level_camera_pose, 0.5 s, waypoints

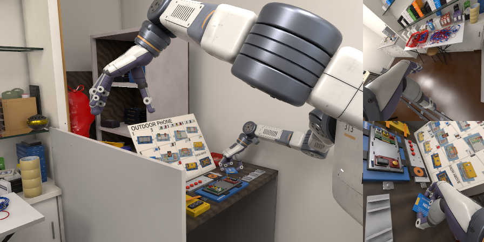R 234 489 1285, 0 100 0, -99 0 -11, 30, tips 16 15 112, 16 77 113, 7 44 64, -10 41 57, -21 41 52. L -128 87 623, 0 100 0, 100 0 1, 96, tips 15 12 123, 21 -106 124, 4 -106 125, -13 -107 122, -28 -104 102. Base. Camera 1311, 0 18 98, 100 1 0
R558622571500600500401500489030t500500500i500500500m500500500r500500500l500500500 L468522406500600500600500501096t500500500i500500500m500500500r500500500l500500500 B500500500

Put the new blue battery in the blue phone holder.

R558615569500600500400500493016t500512497i501489497m500501500r500501499
